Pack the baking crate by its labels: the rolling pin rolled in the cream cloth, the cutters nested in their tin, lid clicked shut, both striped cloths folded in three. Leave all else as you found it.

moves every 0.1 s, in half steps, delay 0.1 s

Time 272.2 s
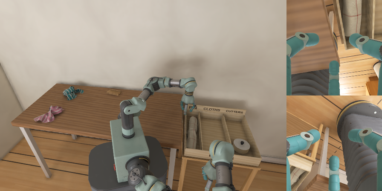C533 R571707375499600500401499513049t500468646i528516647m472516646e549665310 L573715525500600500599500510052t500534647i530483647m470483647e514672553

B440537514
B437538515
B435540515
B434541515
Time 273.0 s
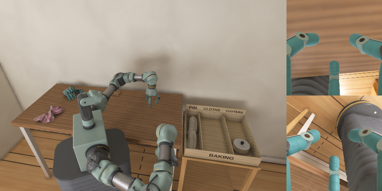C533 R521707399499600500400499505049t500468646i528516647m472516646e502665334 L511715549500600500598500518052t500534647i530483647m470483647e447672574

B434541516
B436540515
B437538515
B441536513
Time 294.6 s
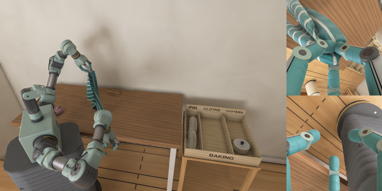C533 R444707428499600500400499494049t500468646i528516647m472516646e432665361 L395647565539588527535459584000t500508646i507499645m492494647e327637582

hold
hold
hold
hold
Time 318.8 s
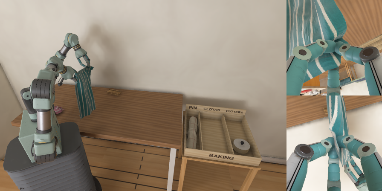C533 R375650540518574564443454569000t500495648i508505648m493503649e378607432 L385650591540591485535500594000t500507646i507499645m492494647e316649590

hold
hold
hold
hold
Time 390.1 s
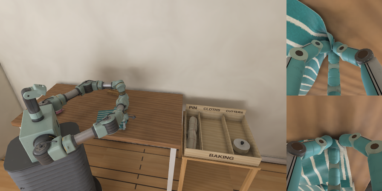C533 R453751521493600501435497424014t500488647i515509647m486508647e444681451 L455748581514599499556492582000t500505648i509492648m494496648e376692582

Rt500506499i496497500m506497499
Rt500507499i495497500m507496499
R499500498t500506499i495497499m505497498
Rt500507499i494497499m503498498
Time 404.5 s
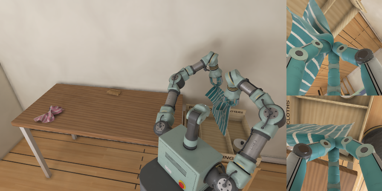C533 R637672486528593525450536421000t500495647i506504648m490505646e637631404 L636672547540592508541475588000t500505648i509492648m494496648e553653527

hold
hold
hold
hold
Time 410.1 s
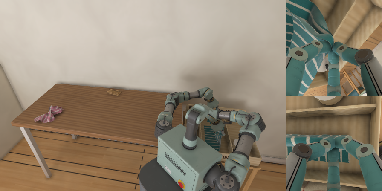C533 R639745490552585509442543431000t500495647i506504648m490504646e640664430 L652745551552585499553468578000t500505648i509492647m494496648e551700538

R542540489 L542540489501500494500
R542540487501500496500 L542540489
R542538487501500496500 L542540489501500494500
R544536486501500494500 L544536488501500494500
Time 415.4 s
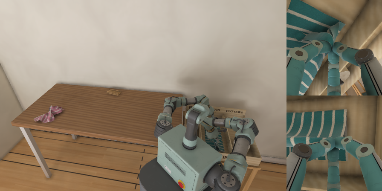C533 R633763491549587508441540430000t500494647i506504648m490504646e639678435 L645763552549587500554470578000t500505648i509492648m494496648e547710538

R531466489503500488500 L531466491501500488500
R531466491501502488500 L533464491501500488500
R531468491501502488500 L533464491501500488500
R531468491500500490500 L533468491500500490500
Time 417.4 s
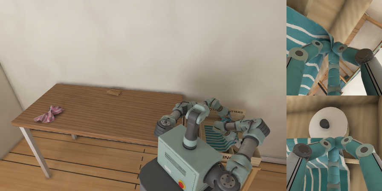C533 R667757485572568512456559433000t500494647i506504648m490504646e646672427 L680757546573568499543455578000t500505648i509492647m494496648e567716528

R514534493 L514534495500500498500
R503532495 L503532495
R499524496 L499522496
R499512498 L499510498
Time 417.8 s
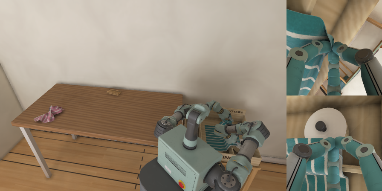C533 R669763484573567513456560433000t500494647i506504648m490504646e648677427 L682763546574567499542454578000t500505648i509492647m494496648e571719525

hold
hold
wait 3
R492496498 L490496498
R484496498 L482496500
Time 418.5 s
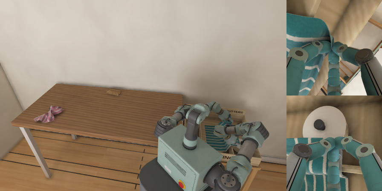C533 R669764484573567513456560433000t500494647i506504648m490504646e648678428 L682764546574567499542454578000t500505648i509492647m494496648e571720524

R473496502 L471496501
R465496502 L464494504
R462496505 L462494503
R460496505 L460494505
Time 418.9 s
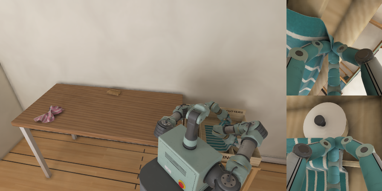C533 R666764485573567513456560433000t500494647i506504648m490504646e646678429 L679764546574567500542454578000t500505648i509492647m494496648e567721527

R462496503 L460496503
R462498503 L460498505
R462502503 L462500503
R462504505 L462502505
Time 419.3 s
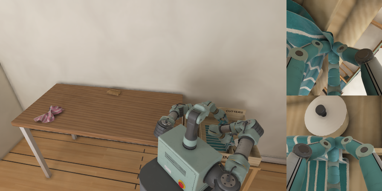C533 R659764486573567513456560433000t500494647i506504648m490504646e642678432 L672764548574567500542454578000t500505648i509492647m494496648e560721530

R462506505 L462502503
R462504503 L462504505
R462506503 L464506504
R462508503 L464508504
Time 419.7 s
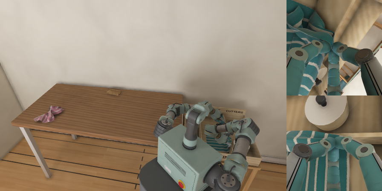C533 R653765487573567513456560433000t500494647i506504648m490504646e639679435 L666765549574567500542454578000t500505648i509492647m494496648e553722533

R464510504 L464508504
R464510504 L462510505
R464508504500500502500 L462506503
R462504503499500504500 L462504505501500504500
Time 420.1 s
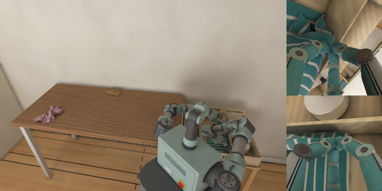C533 R647767488573567513456560433000t500494647i506504648m490504646e635680438 L660767550574567500542454578000t500505648i509492647m494496648e547723534

R462500503499500506500 L464500504501500506500
R462498503498500508500 L462500505500500508500
R462498505498500508500 L462498503500500508500
R462500505500500508500 L462496505500500508500
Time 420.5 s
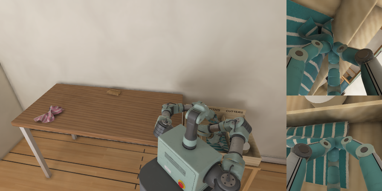C533 R641768489571569512455558433000t500494647i506504648m490504646e632681440 L653768551572569500543455578000t500505648i509492647m494496648e542723536

R464500506499500512500 L464498504501500513500
R464502504498500518500 L464500506502500519500
R466502504496500524500 L464502504501500523500
R466504504496500526500 L466502504500500527500
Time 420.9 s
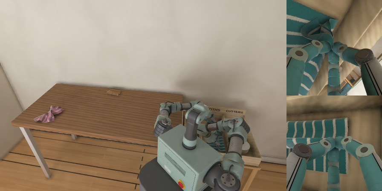C533 R634768491566574511451555432000t500494647i506504648m490504646e631682441 L647769552567574500546458578000t500505648i509492648m494496648e538720537

R466506504496500528500 L466504504500500527500
R466508504496500528500 L468506505502500527500
R472506504497500522500 L472506504501500523500
R481504502498500516500 L479504501502500517500
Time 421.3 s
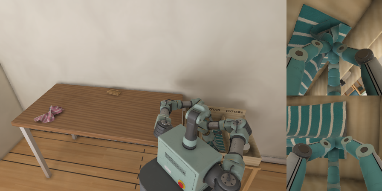C533 R628770492554584509443544431000t500494647i506504648m490504646e634684439 L641770553555583500552466579000t500505648i509491648m494496648e539716538

R488502499 L488500499500500510500
hold
R497498497500500502500
R499496496 L500496498
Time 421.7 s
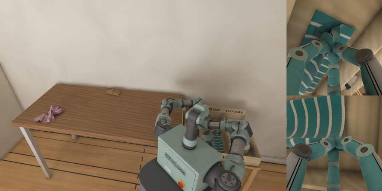C533 R625771492548587508440540430000t500494647i506504648m490504646e635685439 L638771554549587500554470579000t500505648i509491648m494496648e540714538

hold
R501496496
hold
hold
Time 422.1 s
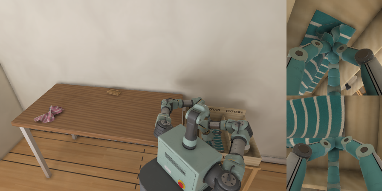C533 R625771492548588508440539430000t500494647i506504648m490504646e635685439 L638771554548588500554470579000t500505648i509491648m494496648e541714538

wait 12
R505484495500500498500 L505482497
R510468494 L512466494500500498500
R518446494501500496500 L518446494501500496500
R523434491501500496500 L523434491501500494500
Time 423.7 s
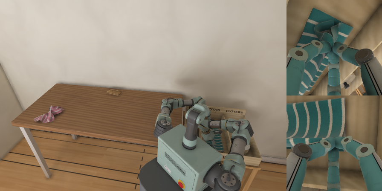C533 R626768492548587508440540430000t500494647i506504648m490504646e636684438 L639768554549587500554470579000t500505648i509491648m494496648e541713538

R527426492501500494500 L525426491501500494500
R527426492501500494500 L527424492501500494500
R527426490 L529426492
R531428491501502496500 L530426493499500496500
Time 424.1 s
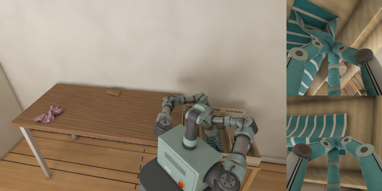C533 R631757491551585509442542430000t500494647i506504648m490504646e637675435 L644757553552586500553468578000t500505648i509491648m494496648e543709539

R533428489 L533428491499500496500
R535430490501500496500 L535428490
R538430488499500496500 L537430490501500496500
R538430488 L540428489
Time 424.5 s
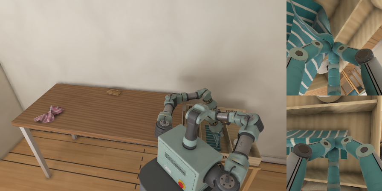C533 R637745490553585509442544431000t500494647i506504648m490504646e640667431 L649745552553584500552467579000t500505648i509491648m494496648e548703538

R538430488 L537430490501500496500
R538430488500500498500 L538430488
R538430488501500496500 L537430490
R538430488 L540430489500500498500
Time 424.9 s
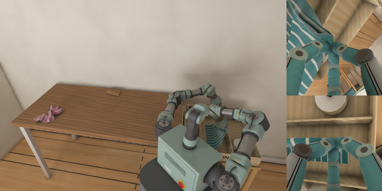C533 R643735489554584509443544431000t500494647i506504648m490504646e641659426 L655735551555584500552466578000t500505648i509491648m494496648e555697537

R537430490 L537430490500500498500
R535432490 L535432490
R529442490 L527442492
R520458492 L520456492
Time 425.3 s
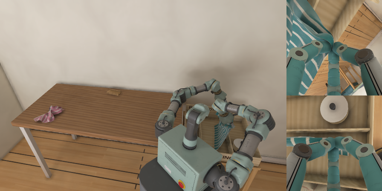C533 R650722488555583509444545431000t500494647i506504648m490504646e642652420 L663722549556583499552466578000t500505648i509491648m494496648e562690534

R510476494 L509474496
R503488497
hold
hold
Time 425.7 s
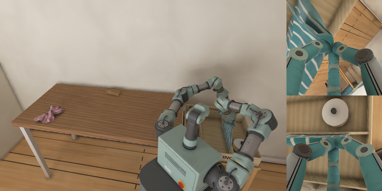C533 R652718487555583509444545431000t500494647i506504648m490504646e643649418 L665718549556583499552466578000t500505648i509491648m494496648e566686532

hold
hold
hold
hold
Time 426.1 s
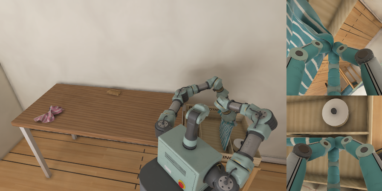C533 R652718487555583509444545431000t500494647i506504648m490504646e643649418 L665718549556583500552466578000t500505648i509491648m494496648e566686532

hold
hold
hold
hold
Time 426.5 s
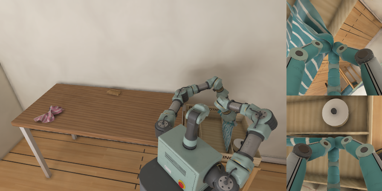C533 R652718487555583509444545431000t500494647i506504648m490504646e643649418 L665718549556583500552466578000t500505648i509491648m494496648e566686532

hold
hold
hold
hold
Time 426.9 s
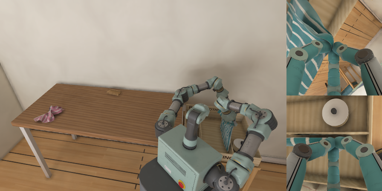C533 R652718487555583509444545431000t500494647i506504648m490504646e643649418 L665718549556583500552466578000t500505648i509491648m494496648e566686532

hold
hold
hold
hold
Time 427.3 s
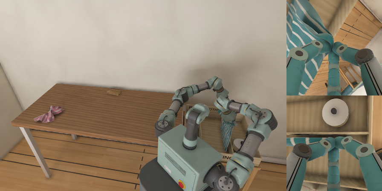C533 R652718487555583509444545431000t500494647i506504648m490504646e643649418 L665718549556583500552466578000t500505648i509491648m494496648e566686532

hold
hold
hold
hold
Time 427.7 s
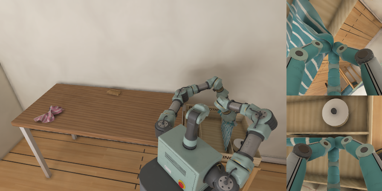C533 R652718487555583509444545431000t500494647i506504648m490504646e643649418 L665718549556583500552466578000t500505648i509491648m494496648e566686532

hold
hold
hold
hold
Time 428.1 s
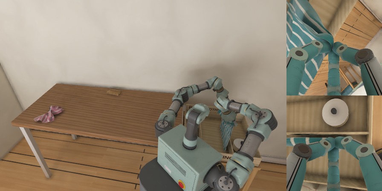C533 R652718487555583509444545431000t500494647i506504648m490504646e643649418 L665718549556583500552466578000t500505648i509491648m494496648e566686532

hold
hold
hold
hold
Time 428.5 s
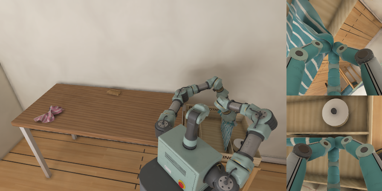C533 R652718487555583509444545431000t500494647i506504648m490504646e643649418 L665718549556583500552466578000t500505648i509491648m494496648e566686532

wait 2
R499506496 L497506495
R497518497500500502500 L495518497501500502500
R490530498499500504500 L490530498
R484536500 L485536501501500504500
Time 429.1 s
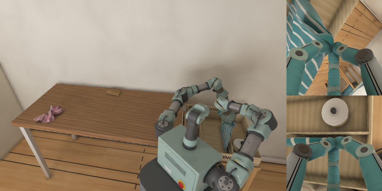C533 R652720487555583509443545431000t500494647i506504648m490504646e643650418 L664720549555583500552466578000t500505648i509491648m494496648e565687532

R477538501499500504500 L477538503
R471536501501500504500 L470536503501500504500
R467534502501500506500 L464534504501500504500
R464532504 L465530502501500504500
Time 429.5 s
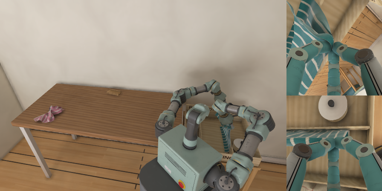C533 R648727488553585509442543431000t500494647i506504648m490504646e643654421 L661727550553585500553467578000t500505648i509491648m494496648e562691534

R464532504499500504500 L464532504499500504500
R464534504499500504500 L464532504499500504500
R467534502499500504500e497534522 L464534504499500506500
R465534502499500504500 L466532504
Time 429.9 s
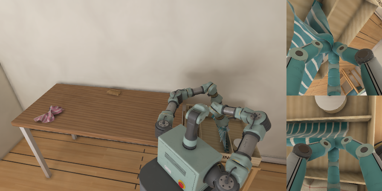C533 R642733489550586509441541431000t500494647i506504648m490504646e642658424 L655733551551586500553468578000t500505648i509491648m494496648e557694536

R465534502499500504500 L467534502501500504500
R464532504499500504500 L466532504501500504500
R466532504499500506500 L464532504501500504500
R466532504 L464532504501500504500
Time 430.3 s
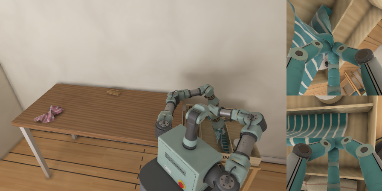C533 R636739490548587508440540430000t500494647i506504648m490504646e641662428 L649739552549587500554470578000t500505648i509491648m494496648e552697538

R467534502501500504500 L464534504501500504500
R465534502501500504500 L466532504501500504500
R465534502501500504500 L464532504499500506500
R464532504499500506500 L464532504
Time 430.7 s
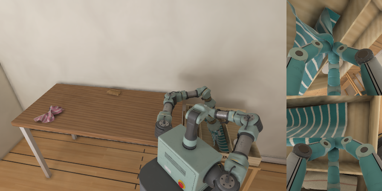C533 R630745491546588508439538430000t500494647i506504648m490504646e639667431 L643745553547588500555471578000t500505648i509491648m494496648e547699539

R464534504 L464532504501500504500
R466532504499500504500 L466532504501500504500
R467534502499500506500 L466532504501500506500
R467532502500500508500 L466532504500500508500
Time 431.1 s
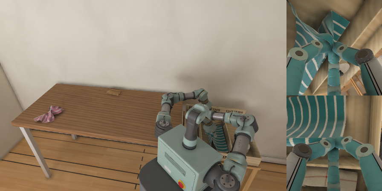C533 R624751493544590507438536430000t500494647i506504648m490504646e637671435 L637752554544590500556472578000t500505648i509491648m494496648e542702540

R467534502500500510500 L466534504500500510500
R467532502500500510500 L469532503502500511500
R473526502498500508500 L473526502500500508500
R479518501499500506500 L479518501501500506500
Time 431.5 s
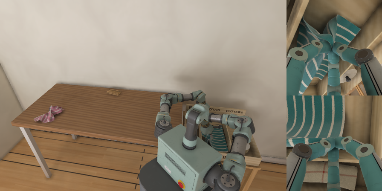C533 R618758494539592507436532430000t500494647i506504648m490504646e635677437 L631758555539592500557476578000t500505648i509491648m494496648e539704540

R490510500
hold
hold
hold
